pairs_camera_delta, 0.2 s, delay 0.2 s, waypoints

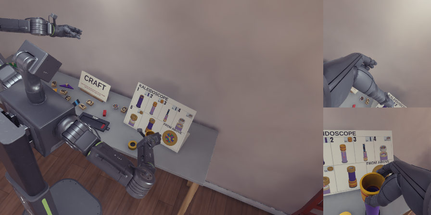R -63 167 1477, -37 10 92, 88 -27 38, 51, tips 13 8 105, 18 72 106, 3 71 106, -10 65 102, -23 68 91. L -421 -374 1323, 87 30 39, 18 53 -83, 81, tips 13 10 103, 18 -89 104, 3 -89 105, -11 -90 102, -24 -88 86. Base. Camera 2128, 14 -68 -72

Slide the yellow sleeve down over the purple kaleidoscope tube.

R: position x=-10 y=+48 z=+51 rotation rx=-1.8 ry=-0.6 rz=+0.1 grip=-14 thumb thumb_x=+0 thumb_y=+18 thumb_z=-2 index index_x=-1 index_y=-13 index_z=-1 middle middle_x=+0 middle_y=-5 middle_z=-1 ring ring_x=+0 ring_y=+0 ring_z=+0 little little_x=+0 little_y=+1 little_z=+0 | L: position x=+0 y=+0 z=+0 | base forward=+0 left=+1 turn_left=+0.0
